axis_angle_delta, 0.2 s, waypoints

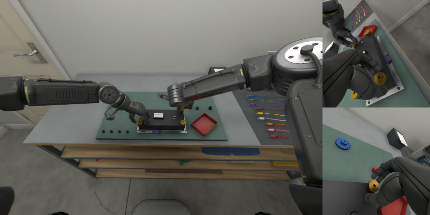R 531 -100 91, 0 0 -100, 82 -57 0, 32, tips 13 17 105, 20 62 106, 5 61 105, -8 34 56, -18 33 50. L 459 99 90, 0 3 -100, -14 99 3, 32, tips 13 -17 104, 20 -62 106, 5 -62 105, -8 -34 55, -18 -32 50. Base. Head 0 49. Camera 132 0 560, 66 0 -75, 0 -100 0

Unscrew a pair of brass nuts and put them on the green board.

right position: 0.0 0.0 0.0; rotation: -0.01 0.00 -1.00 44.6; gripper: 3.1; thumb: 0.0 0.2 0.0; index: 0.0 -0.2 0.0; middle: 0.0 0.0 0.0; little: 0.0 0.1 -0.1
left position: -0.1 -0.1 0.1; rotation: -0.03 0.02 -1.00 47.1; gripper: 3.1; thumb: 0.0 0.0 0.0; index: -0.1 0.1 0.0; middle: 0.0 0.2 0.0; ring: 0.0 0.0 -0.1; little: 0.0 0.0 -0.1
base: 0.0 0.0 0.0
head: -0.9 0.0
